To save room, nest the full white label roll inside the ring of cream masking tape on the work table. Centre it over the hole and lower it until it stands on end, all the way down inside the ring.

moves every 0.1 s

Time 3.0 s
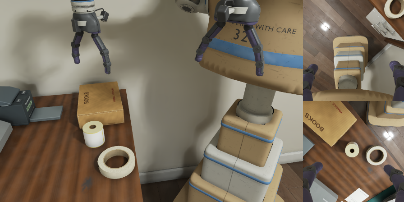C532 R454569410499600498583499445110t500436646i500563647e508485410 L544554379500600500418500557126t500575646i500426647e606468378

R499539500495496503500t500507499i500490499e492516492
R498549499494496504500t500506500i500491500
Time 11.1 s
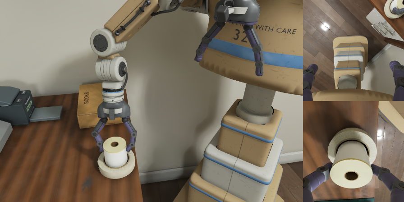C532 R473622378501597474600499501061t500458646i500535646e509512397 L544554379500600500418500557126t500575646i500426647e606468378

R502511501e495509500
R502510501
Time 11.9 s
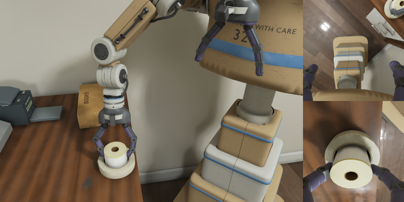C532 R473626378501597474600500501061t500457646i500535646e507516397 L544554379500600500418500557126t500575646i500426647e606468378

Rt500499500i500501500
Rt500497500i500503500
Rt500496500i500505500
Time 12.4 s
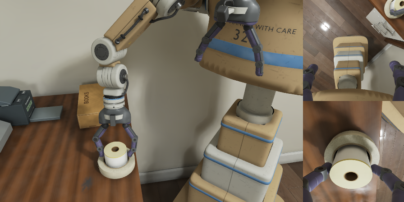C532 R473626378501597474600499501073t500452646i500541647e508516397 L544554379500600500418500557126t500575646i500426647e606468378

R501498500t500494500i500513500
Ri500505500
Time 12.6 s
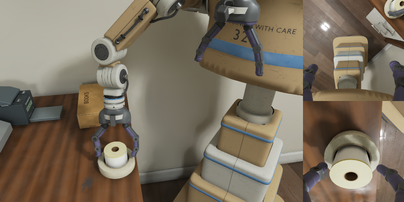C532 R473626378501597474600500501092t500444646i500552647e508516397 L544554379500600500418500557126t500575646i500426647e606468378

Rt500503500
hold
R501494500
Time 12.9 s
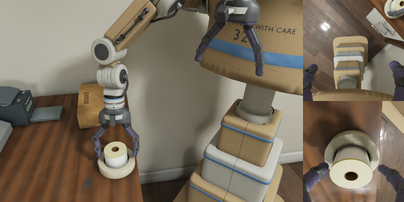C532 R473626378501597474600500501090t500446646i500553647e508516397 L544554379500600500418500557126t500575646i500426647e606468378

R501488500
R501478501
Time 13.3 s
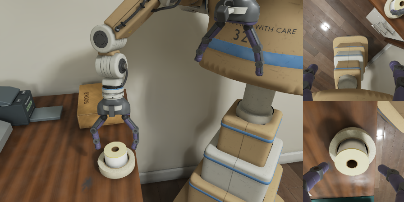C532 R473617378500597474600500501090t500446646i500553647e510510397 L544554379500600500418500557126t500575646i500426647e606468378

R501456509e505465510
R501456513e503464513
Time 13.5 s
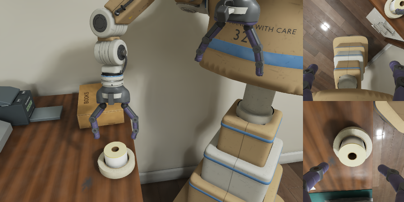C532 R472608380500596474600500501090t500446646i500553647e511503399 L544554379500600500418500557126t500575646i500426647e606468378

R501460516e503468513
R501469515e503476511
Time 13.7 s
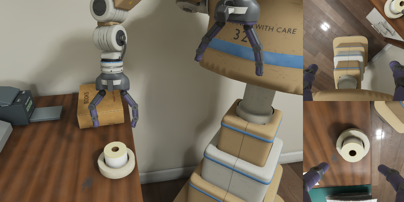C532 R472600384500596474600500501090t500446646i500553647e512496402 L544554379500600500418500557126t500575646i500426647e606468378

R502479511
R502487506
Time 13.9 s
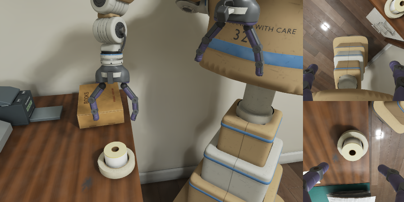C532 R472597385500596474600500501090t500446646i500553647e513492403 L544554379500600500418500557126t500575646i500426647e606468378

hold
hold
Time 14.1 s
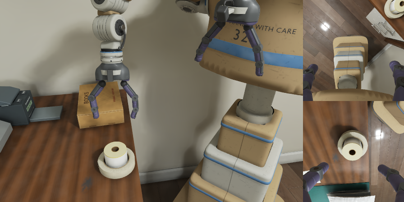C532 R472596386501597474600500501090t500446646i500553647e513491404 L544554379500600500418500557126t500575646i500426647e606468378

R501499500
hold
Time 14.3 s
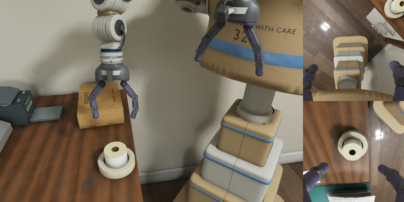C532 R472596386501597474600500501090t500446646i500553647e513491404 L544554379500600500418500557126t500575646i500426647e606468378

hold
hold
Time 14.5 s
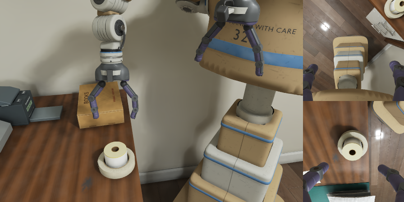C532 R472596386501597474600500501090t500446646i500553647e513492404 L544554379500600500418500557126t500575646i500426647e606468378

hold
hold
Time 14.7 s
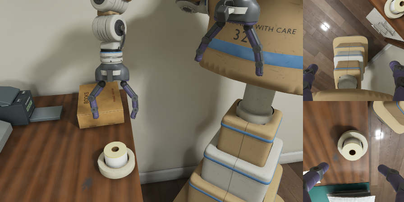C532 R472596386501597474600500501090t500446646i500553647e513492404 L544554379500600500418500557126t500575646i500426647e606468378

done
